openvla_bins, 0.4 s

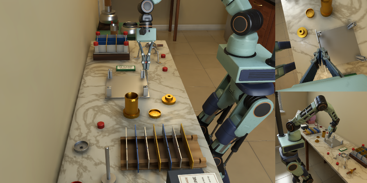R 41 -127 1314, 2 98 22, -100 3 -6, 2. Base. Camera 704, 1 -85 -53

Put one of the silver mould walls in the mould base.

125 134 133 127 127 129 0 128 128 128
